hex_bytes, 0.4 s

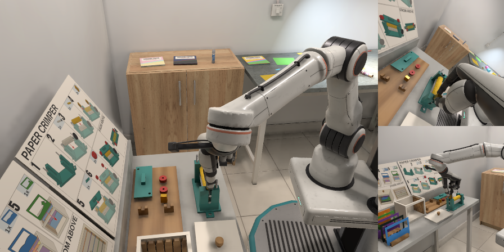R 51 557 617, 2 100 0, -7 0 100, 0, tips 20 52 176, 23 80 178, 9 64 89, -15 61 79, -31 59 72. Base. Camera 678, -1 53 85, 100 1 0

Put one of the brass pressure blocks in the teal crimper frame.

8047F88C9800800800FFF800800800800800800800800800800800800800800800800800800
